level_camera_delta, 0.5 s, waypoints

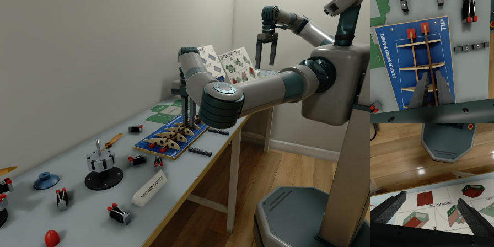R 437 245 1346, 0 100 0, -75 0 -66, 128. L 5 388 891, -2 100 -4, 88 0 -48, 18. Base. Camera 433, -1 40 92, 100 2 0

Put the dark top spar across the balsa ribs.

R501500500500500500500 L500500500501500500500 B500500500
